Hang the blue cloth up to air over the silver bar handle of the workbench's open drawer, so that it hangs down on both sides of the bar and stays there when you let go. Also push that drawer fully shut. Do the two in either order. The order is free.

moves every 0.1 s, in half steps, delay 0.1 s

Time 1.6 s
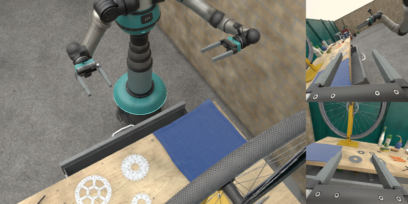C555 R453758445553507416416494447080e417807535 L564759493410507456460531586080e589780576

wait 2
L500498500
R500498500e495506490 Le503506497
Re492510482 Le504512495
Re489512479 Le504514495
Re487510478 Le504514495
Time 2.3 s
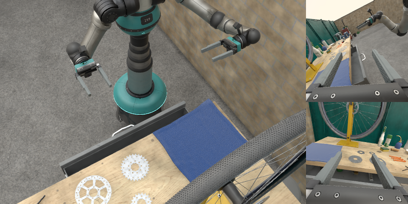C555 R453758445553507416416495447080e416809534 L564759493410507456460531586080e590781575

Re485512476 Le505516493
R500498500e484514473 L500498500e505518493
Re484514469 Le505520491
Re482512468 Le505520491
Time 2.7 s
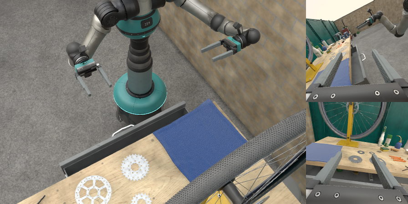C555 R453757445553507415416494447080e413811528 L564759493410507456460531586080e591785574

R500498500e481512470 Le506520489
Re481510470 Le506520489
Re481508470 Le506520489
Re482508472 Le504520489
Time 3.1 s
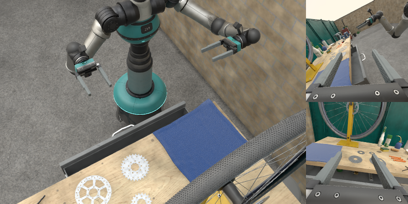C555 R453757445553507416416494447080e409814522 L564759493410507456460531586080e592789572

Re484506473 Le504518489
Re484504475 L500500500e504518489
R501498503e483504477 Le504518489
Re482502479 Le502516488
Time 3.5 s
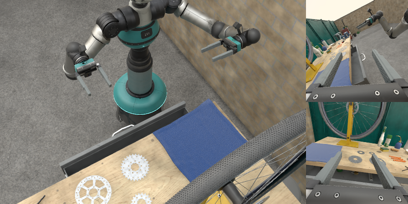C555 R453757445553507415416494447080e406815516 L564759493410507456460532586080e593793569

R500500500e485502484 L499500502e502514490
Re488502487 Le503512492
Re491502490 L500502500e502510494
Re492502493 Le500508494
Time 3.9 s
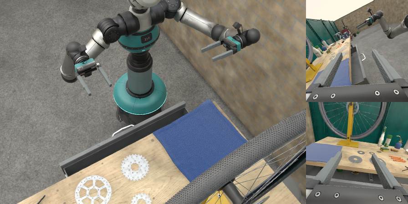C555 R453757445553507415416494447080e402815512 L564759493410507456460532586080e594796567

Re495502496 Le499506496
R500502500e496502499 Le501504498
Re498502499
hold
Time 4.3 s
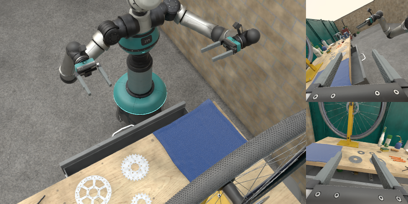C555 R453757445553507415416494447080e401815510 L564759493410507456460531586080e594798566

hold
hold
L500502500499500497500
L498504495496500494500
L492508487491500488500
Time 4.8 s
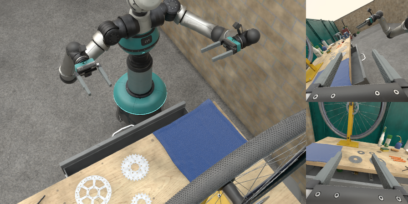C555 R453758445553507415416494447080e401815510 L564759493410507456460532586080e594798566

L486514480486500480500
L484520475479502471500e498484489
L482526468473504463500e498476489
L481528463469504457500e497474486
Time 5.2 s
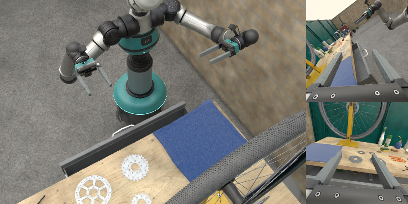C555 R453758445553507415416494447080e401816510 L561762489412516455467547582080e593795563

L480532461465508449500e492474482
L483536460464512442500e489468477
R500500500 L485538458461516437500e488464474
L492538459461520433500e489462483
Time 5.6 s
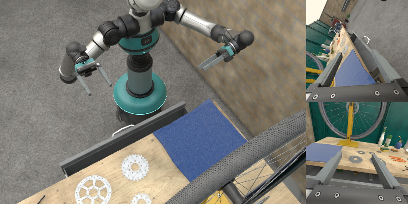C555 R453758445553507415416494447080e401815510 L557769481419537454495574568080e591789559

L499538461459524430500e489460483
L507534464463526427500e487460483
L512530466465530426500e485458482
L518526468469534427500e485456484
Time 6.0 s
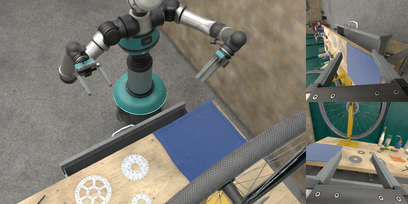C555 R453758445553507415416494447080e401815510 L557777472438562453547578541080e589780555

L525522473475534429500e484460486
L529514479478534432500e486462486
L530508481482532438500e488468493
L531504484488528445500
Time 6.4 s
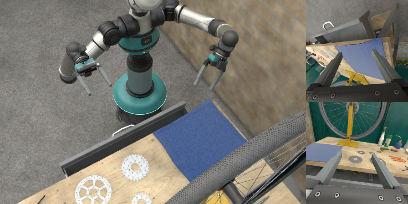C555 R453758445553507415416494447080e401815510 L562782466464580451588546509080e585772552

L528500487492524450500
L524496492493522459500
L519496494496516469500
L514498497499510480500
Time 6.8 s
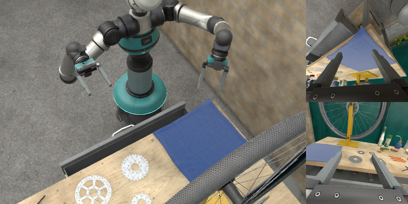C555 R453758445553507415416494447080e401815510 L568782463486586451599510488080e582766550

L507498498500506489500
hold
hold
hold
